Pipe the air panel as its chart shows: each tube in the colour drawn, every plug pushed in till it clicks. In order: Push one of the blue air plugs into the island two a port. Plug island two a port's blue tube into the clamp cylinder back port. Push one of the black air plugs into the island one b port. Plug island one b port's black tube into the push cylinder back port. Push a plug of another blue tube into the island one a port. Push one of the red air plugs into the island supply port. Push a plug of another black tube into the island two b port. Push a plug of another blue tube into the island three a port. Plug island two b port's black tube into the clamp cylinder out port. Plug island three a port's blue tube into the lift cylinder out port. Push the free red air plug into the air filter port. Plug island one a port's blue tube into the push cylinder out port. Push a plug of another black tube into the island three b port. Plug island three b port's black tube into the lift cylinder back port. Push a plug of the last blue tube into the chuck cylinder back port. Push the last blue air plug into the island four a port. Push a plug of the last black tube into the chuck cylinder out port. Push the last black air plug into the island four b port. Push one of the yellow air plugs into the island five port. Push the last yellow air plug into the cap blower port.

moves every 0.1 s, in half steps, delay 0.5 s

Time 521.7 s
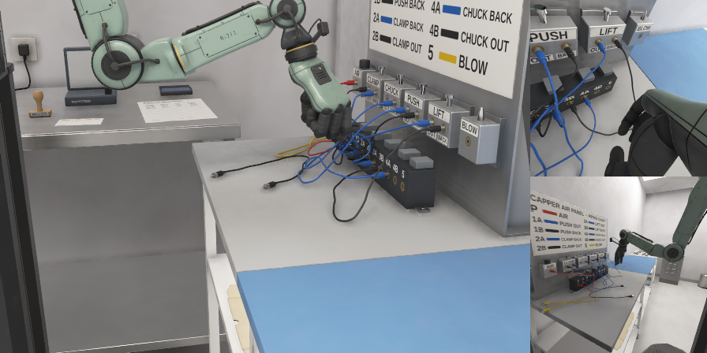C519 R532587571489594533568532434010t522535629i524577631m508552589r487548580e433549569

R463508524499422496500
R461510529501420494500
R458514531501420494500
R455514531501420494500
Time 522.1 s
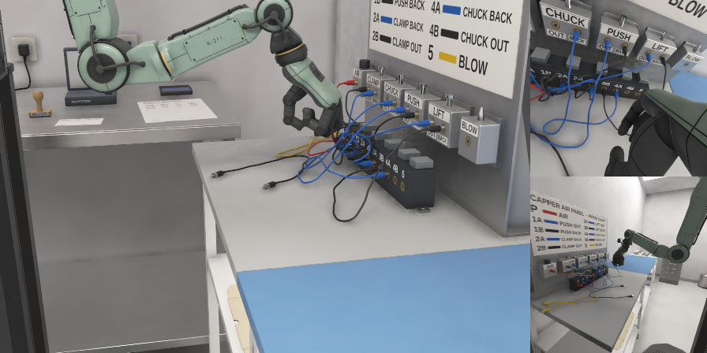C519 R524587574476595519595527482010t522535629i524577631m508552589r487548580e426550568

R455514531502418496500
R457514532505418496500
R458516531505418496500
R457516530505420496500
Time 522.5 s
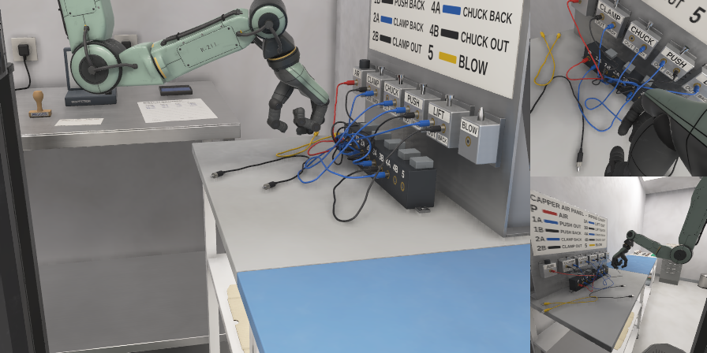C519 R516589579474597502589523539010t522535629i524577631m508552589r487548580e423550568

R454518535504420499500
R451522545506420501500
R448526557506420501500
R445532565506422501500
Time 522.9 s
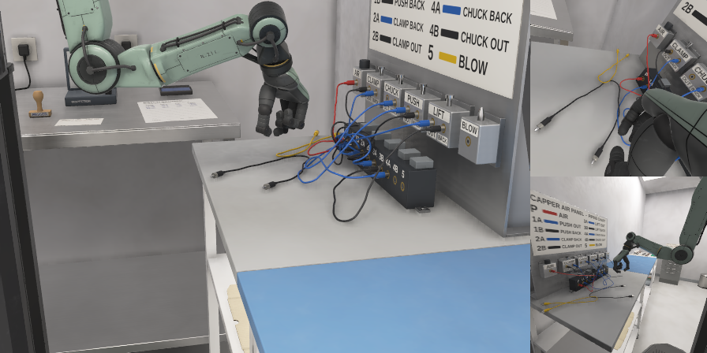C519 R506593586482598489550519585010t522535629i524577631m508552589r487548580e422550568

R444536568505428503500
R448538563505436503500
R457536545504450502500
R469534522504470502500
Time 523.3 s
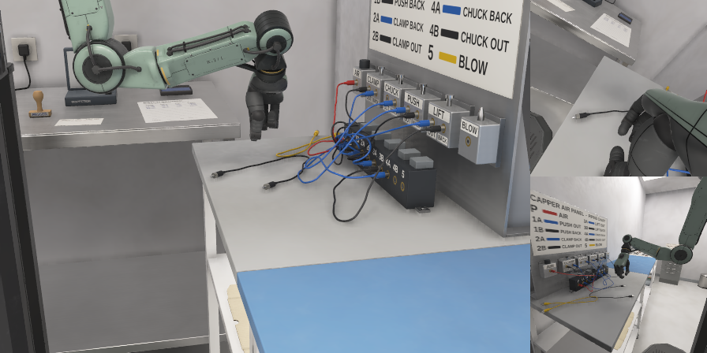C519 R496597594493599485492515599010t522535629i524577631m508552589r487548580e423550569

R482522507501486502500
R493510501
R498502501
R500500500501500502500
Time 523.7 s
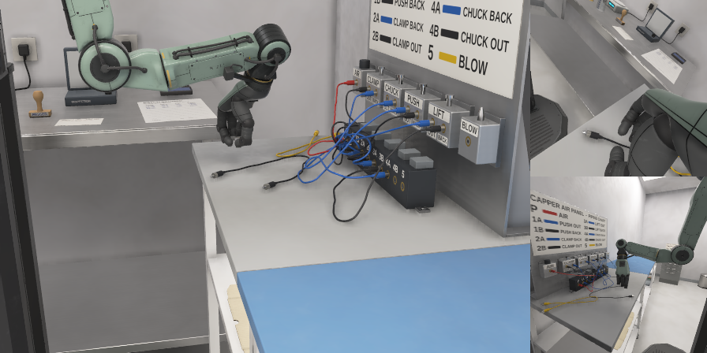C519 R485605608500599486443511582010t522535629i524577631m508552589r487548580e424550572

hold
R500500500
R495508497500500503500
R490518490498500507500
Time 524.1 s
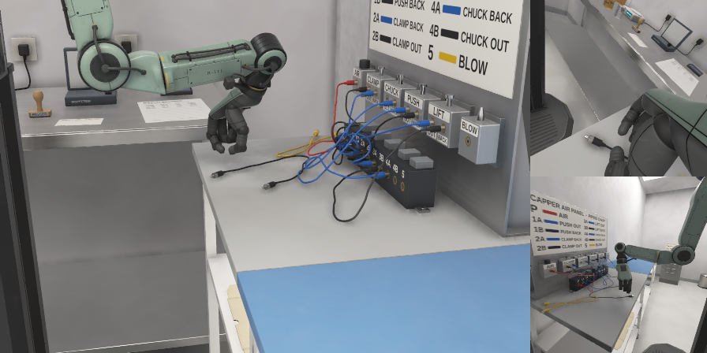C519 R482609610501599487435511575010t522535629i524577631m508552589r487548580e423550573

R483528485497500513500
R481536482497500515500
R483536485497500513500
R490532490498500510500
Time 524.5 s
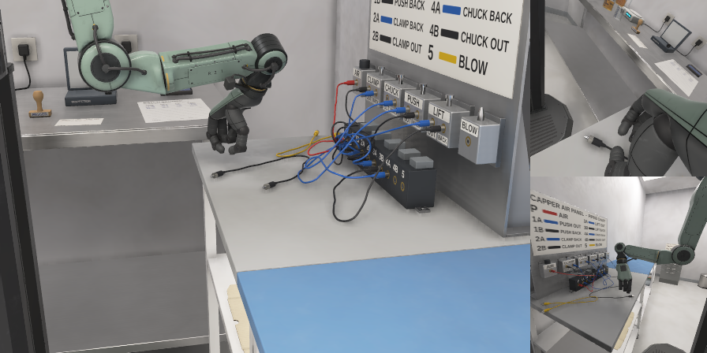C519 R482609610500599487435510575010t522535629i524577631m508552589r487548580e423550573

R495526497
R499522498
R499514498
hold
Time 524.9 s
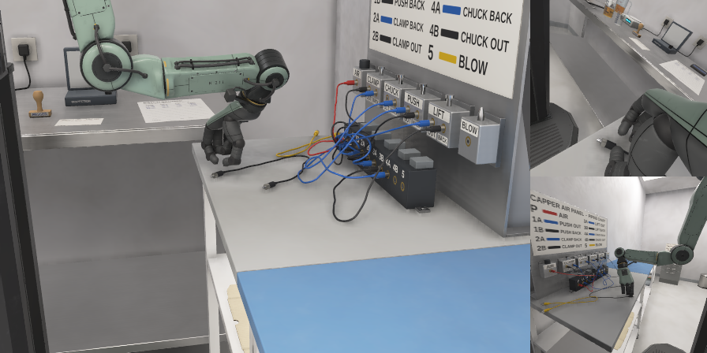C519 R477616606491598485434505575010t522535629i524577631m508552589r487548580e424550573

hold
R500502500
hold
R500502500t500502500i500498500
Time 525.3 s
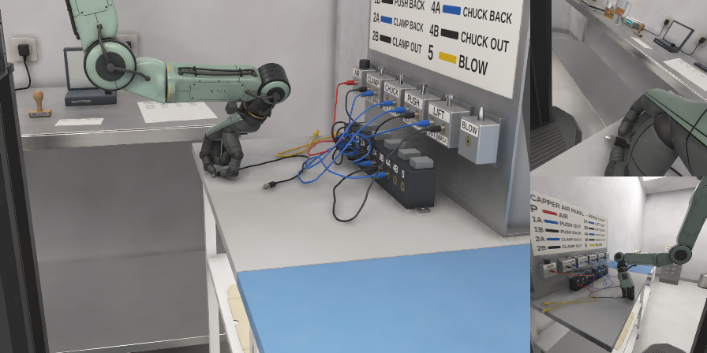C519 R476622605487598485434503575010t522535629i524577631m508552589r487548580e426550573

Rt500505500i500495500
hold
R500502500i500495500
Ri500495500
R500502500
R500504500t500502500i500496500
Rt500500499i500499500
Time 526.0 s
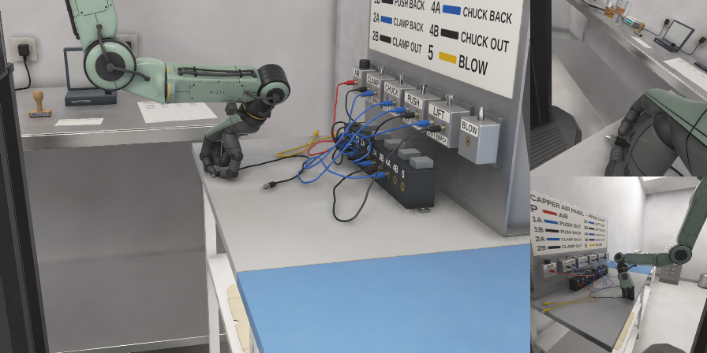C519 R476622605488598485434503575007t522537629i524575630m508552589r487548580e426550573

Rt501502499i501498499m500500498r500500498
Rt501504498i501496498m500500496r500500496
Rt501505498i501495498
Rt500506498i500494498m500500496r500500496
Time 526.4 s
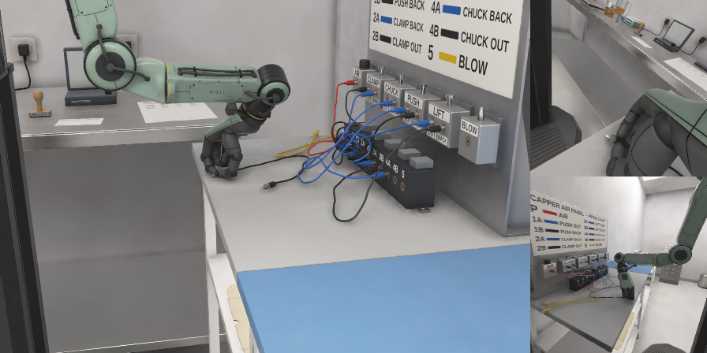C519 R476622605488598485434503575001t522540629i524569630m508552589r487548580e426550573

Rm500500496r500500497
Ri501495498m500500496r500500497
Rt501506498m500500496r500500497
R502496496500502500500t501509497i501492497m500500496r500501497
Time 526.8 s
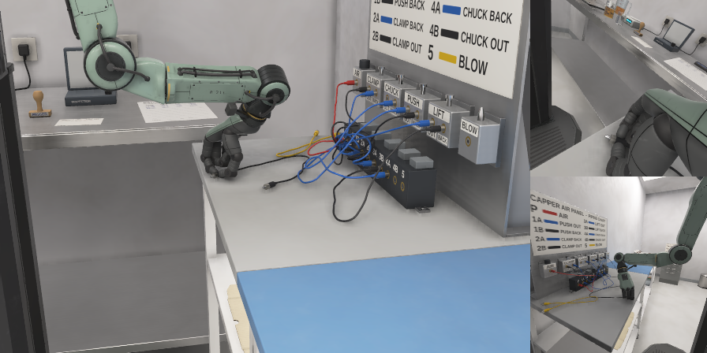C519 R476622606488598485434503575000t522541628i525568630m508552587r487548578e426550573

R506476482500508500500t502516492i503486492m500501497
R512456464500520497500t503521488i504481487m500501498r499501498
R521452447501532492500t503521488i504481487m500501498r499501498
R532454438501544492500t503522488i504480487
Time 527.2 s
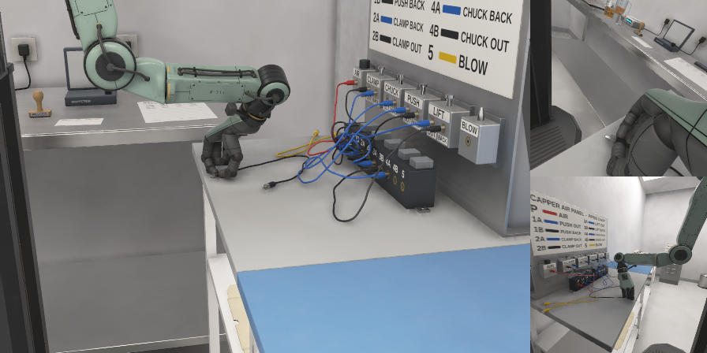C519 R476622605488598485434504575000t522541628i525567630m508552582r487548574e426550573

R542458441498554501500r500501498
R549460453498560510500m500500499r500502498
R550458473499566508500t504521488i504479487
R547456488499572506500
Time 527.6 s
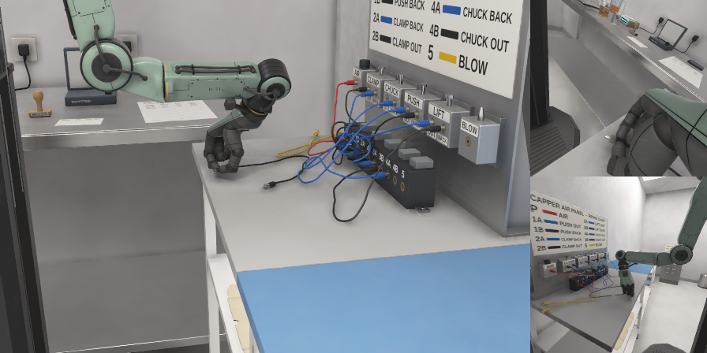C519 R478617602488598486440504580000t522543628i525567630m508553578r487549570e424550572

R542454495500574503500
R540452499498572501500
R539456504498572501500
R538462508500574500500
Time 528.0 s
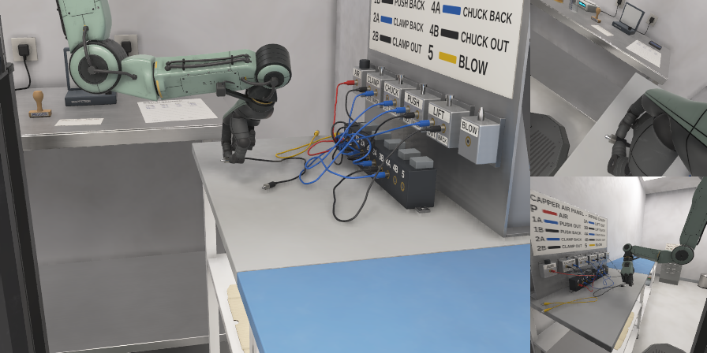C519 R486607590483598492476504597000t522544628i525567630m508554576r486551568e423550568

R534468514500574500500
R528472521500574500500
R524478524500568503500
R520482525499562506500
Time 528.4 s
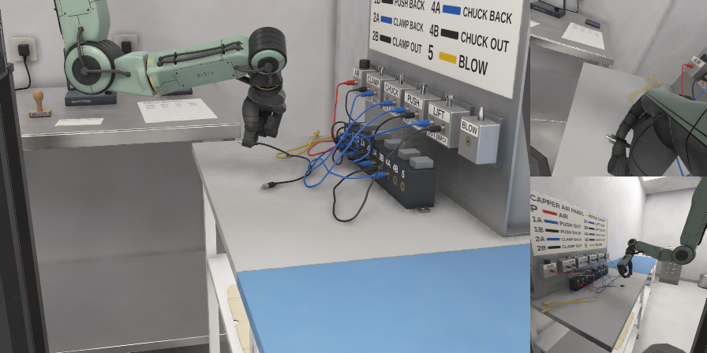C519 R496597588478598502531505595000t522543628i525567630m508554576r486552567e420551568

R520484525498560507500
R522484524497560505500
R519484523497558505500
R519482523497556503500
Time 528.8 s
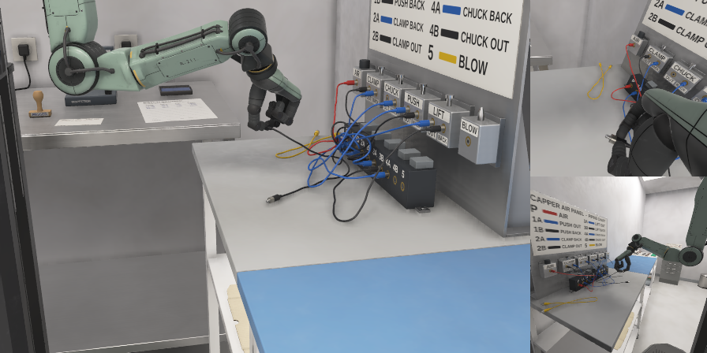C519 R504589592481597514577506563000t522543628i525567630m508554576r486552567e411551569

R519482523496556498500
R519484523496558495500
R522486524499558493500
R526488523501558489500
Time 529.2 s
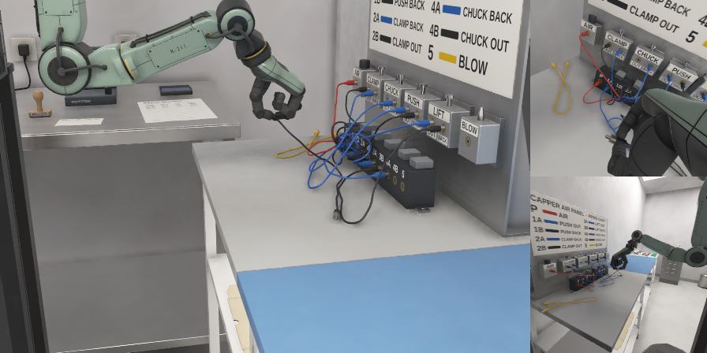C519 R509586597485597521597511521000t522543628i525567630m508554576r486552567e407551569

R530488525502560490500
R536488525501562494500
R543488527500566497500
R545488530502570499500
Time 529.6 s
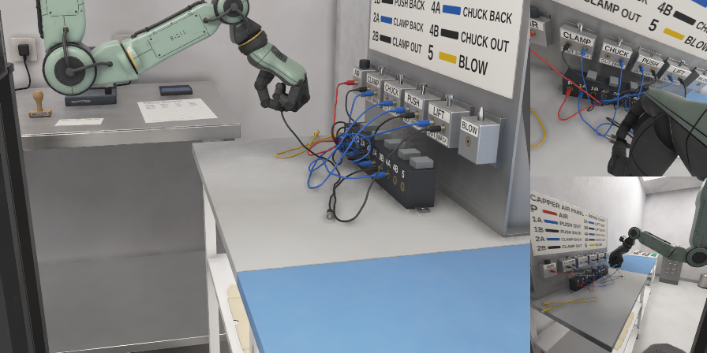C519 R513582602495597523597510478000t522543628i525567630m508554576r486552567e408551568

R548488531500570500500
R551488528500566500500
R557494526500554500500
R563502521500538500500
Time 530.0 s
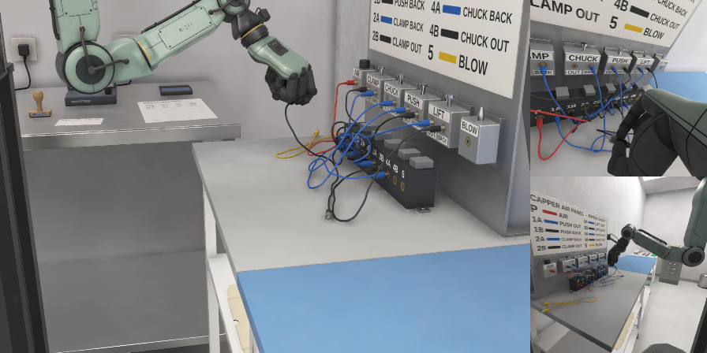C519 R521579607512597522577505437000t522543628i525567630m508554576r486552567e416551572

R569508519500524500500
R572514516500514500500
R573514513502508499500
R571514512502506499500
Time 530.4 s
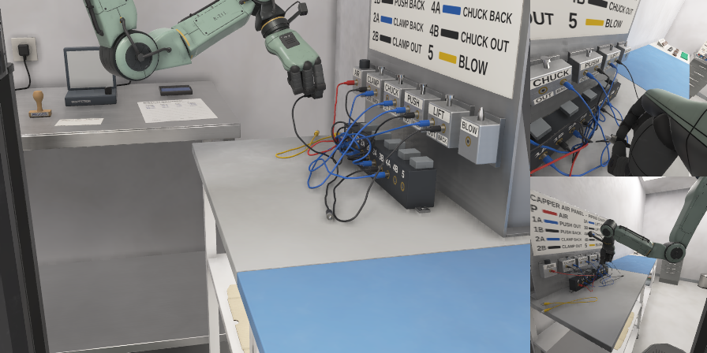C519 R532576614523596513535505407000t522543628i525567630m508554576r486552567e436546587

R564514513502506499500
R556514512502504499500
R546514509
R533512506500500500500
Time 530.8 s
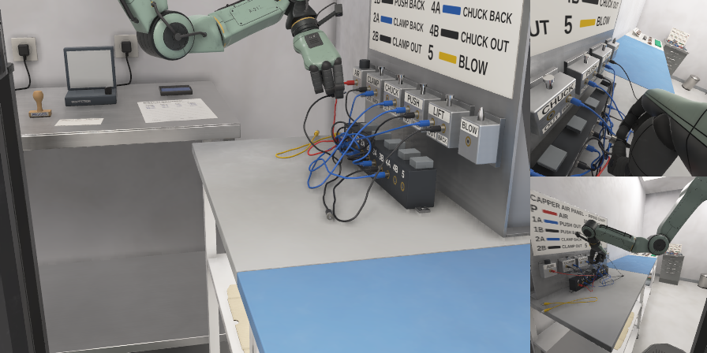C519 R547578618525597508514504401000t522543628i525567630m508554576r486552567e453537597

R520508502
R508502501
Rt504519490i504481487
Rt504515493i504484490m500501498r500501499
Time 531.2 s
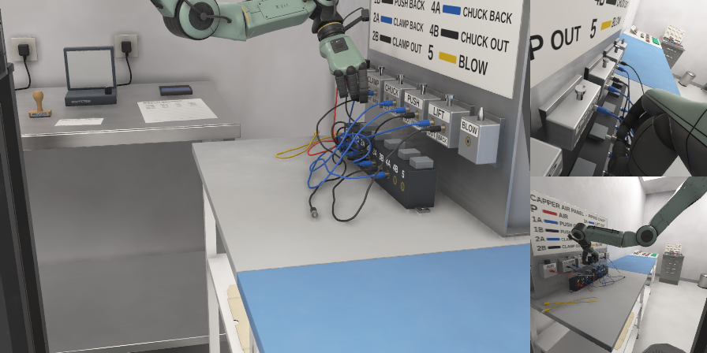C519 R561582621526596507509505401000t522543628i525567630m508554576r486552567e466528603

Rt503511496i502488493r500501498
R501500502502500499500t503509496i502490494r500500499
R506498501500502497500m500500501
R507498499500502497500r500500501
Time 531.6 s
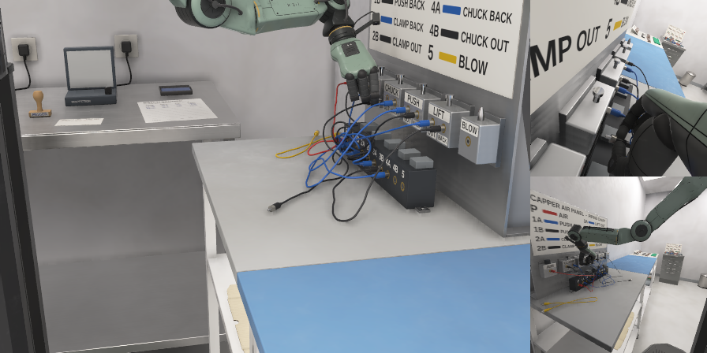C519 R566583622525597506509504400000t522543628i525567630m508554576r486552567e471523605

R508498501500502497500
R511496501500504497500
R511496501
R508498501
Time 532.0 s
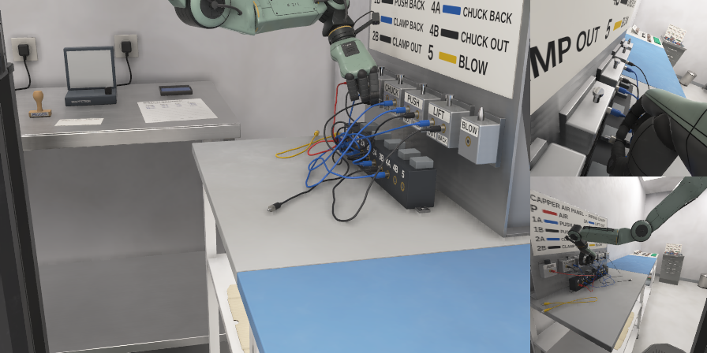C519 R566583622526596507509505401000t523542629i525567630m508555574r486553566e471523605

R508500501
R508498501t501511495i502489493r500499501
R508496501
R507494502t502513494i503487492
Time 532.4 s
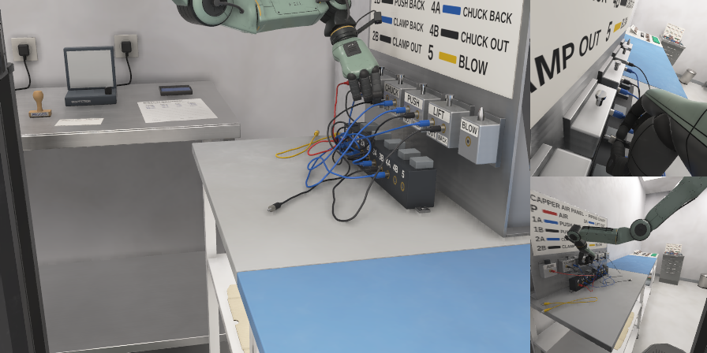C519 R568583622528596507507505400000t523542629i525567630m508554575r486553567e472522605

R506496501t503516492i503485490
Rt504518491i504483489
Rt504520489i502481487
Rt504522488i503479486
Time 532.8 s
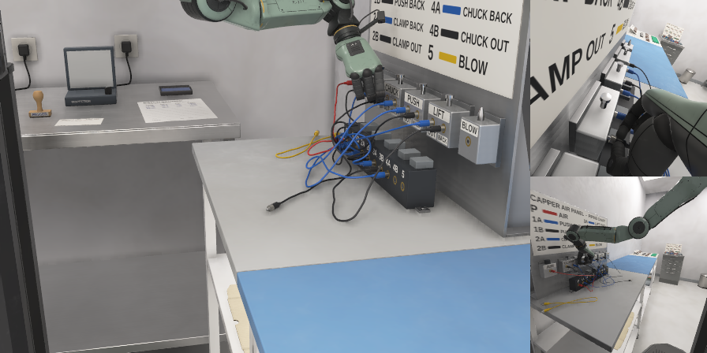C519 R570583623528596506507505400000t523542628i525567630m508554575r486552567e474520606

Rt505522488
hold
R503498500
R506496501
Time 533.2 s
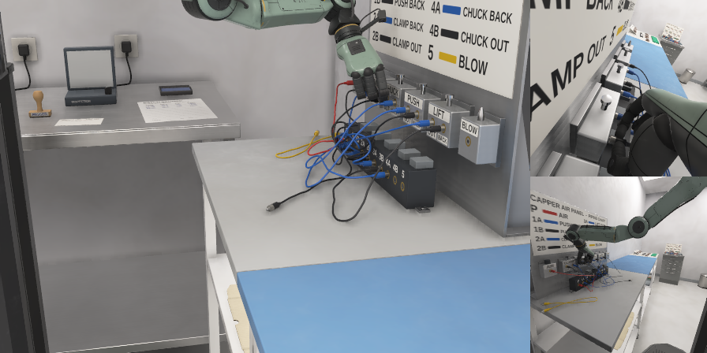C519 R571582622528596506506505400000t522543629i526567630m508554575r486552568e474519606

R508496501
R513494503
R515494503
R517496502
R518496503
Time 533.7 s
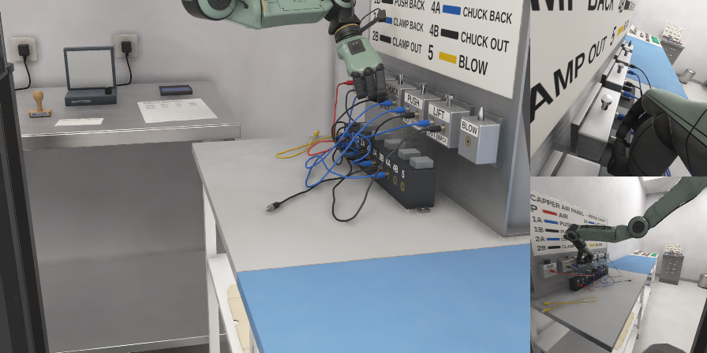C519 R571582623528596506507505400000t522543629i525567630m508554575r486552568e474519606

R518496503
R518496503
R521496504
R522496505t505521487
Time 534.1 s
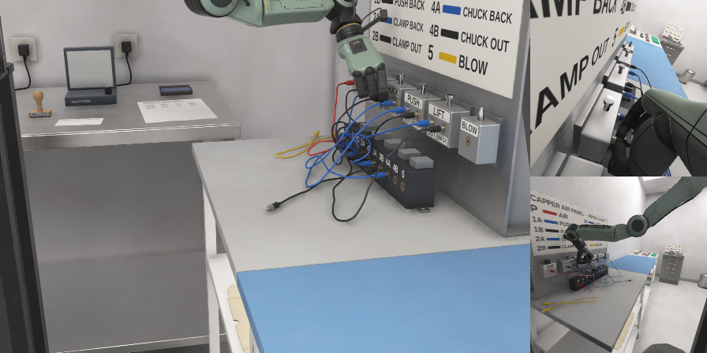C519 R572582623528596506507505400000t521543629i525567631m508554575r486552568e475518607

hold
hold
hold
R510496502
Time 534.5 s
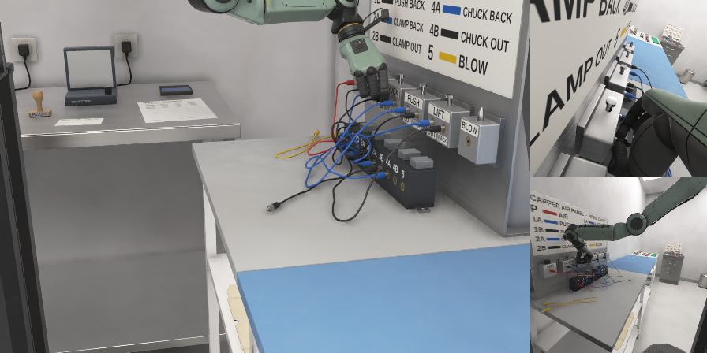C519 R572582623528596506506505400000t521543628i525567631m508554575r486552568e477516608

R503496500t504516491i503484490
R503496500t501506497i501494497
Rt499500500i499500500
Rt499499500i499501500
hold
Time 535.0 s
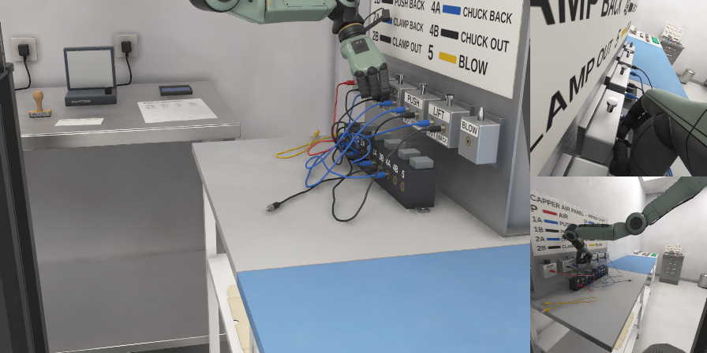C519 R573582623528596506506505400000t519544628i525567631m508554575r486552568e477515608

Rt501499499i500501499
Rt501497499i500503499
Rt502493500i499508500m500499504r500499503
Rt502494500i499507500m500499507r500499506
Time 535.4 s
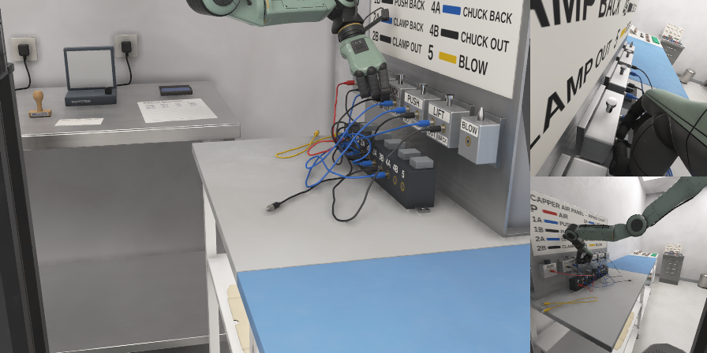C519 R573581623529596506506505400000t519543628i525568631m508554575r486552568e476517607

Rt502498501m500500507r500499506
Rm500500507r500499507
Ri499503501m500500506r500499505
Rt501501500m500498505r500498505
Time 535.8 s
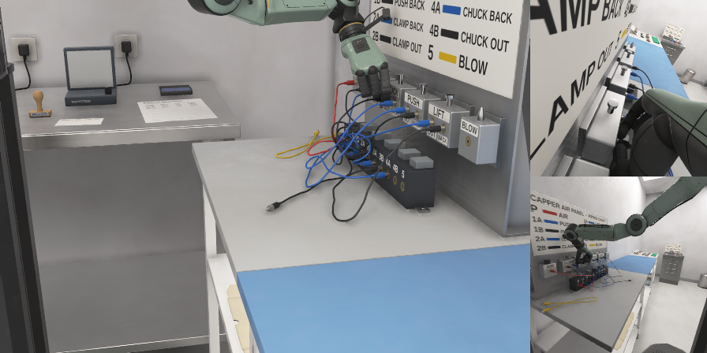C519 R573581623528596506506505400002t519541628i524570630m508554575r486552568e477517607

Rm500499504
Ri500503501
R497500497t500499500i499505501
R492488493502498499500
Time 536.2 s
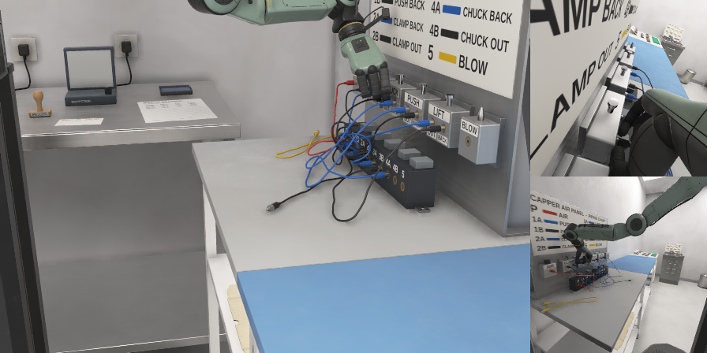C519 R573581624528596506507505400009t521536629i524575630m508554583r486550575e477516607

R482476491500496500500i499505501
R469476487500490500500i500501501
R458482483500484500500i500498500
R451490478498480501500
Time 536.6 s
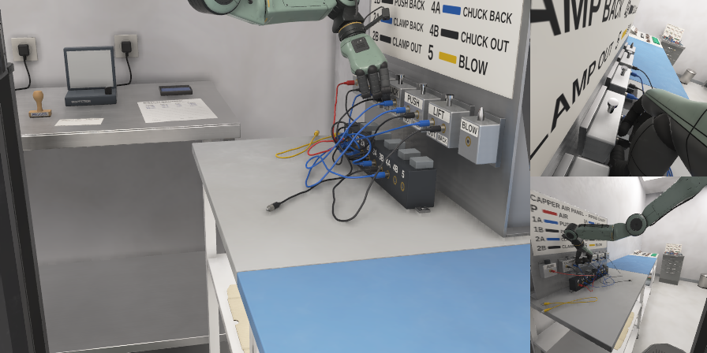C519 R573581624528596506507505400007t522537629i524575630m508552589r486548579e477516608

R446494474498478501500
R441500471498474501500
R440504466498470501500
R441508458498458501500
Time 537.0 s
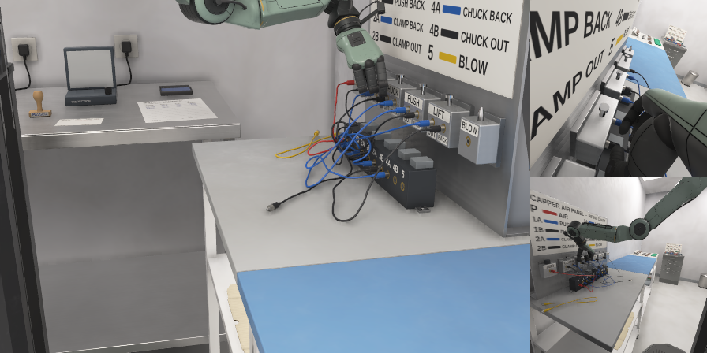C519 R569577622529596508511505401011t522536629i523580631m508552589r486548580e471523604

R444512450497448503500
R455516447496442501500
R467518447496438501500
R473518447496440501500
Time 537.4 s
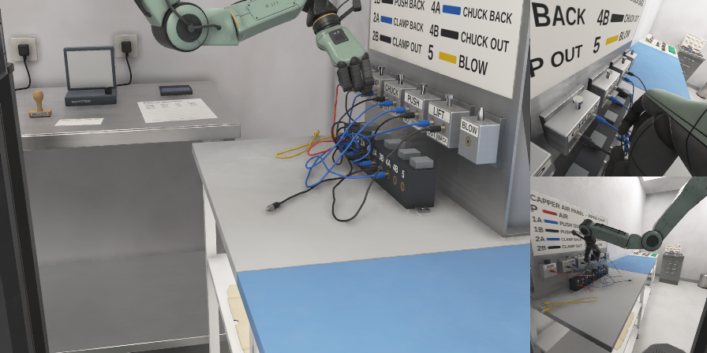C519 R558575616526596512528504404010t522536629i523578631m508552589r486548580e457536596

R477518452497444500500
R478518456497448500500
R478516456497448500500
R479516458496450498500
